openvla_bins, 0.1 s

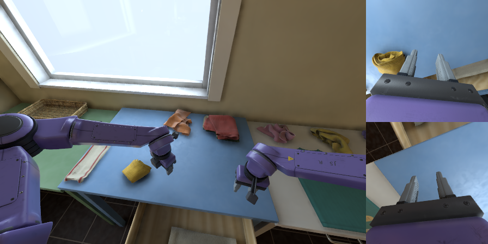R 235 263 533, 0 75 66, -96 -18 21, 43. L -77 195 589, 0 68 73, 74 49 -46, 45. Base. Head 9 41. Camera 1452, 0 -75 -66

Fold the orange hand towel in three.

128 128 128 128 128 128 117 132 117 136 137 135 135 123 128 128 128 128 128
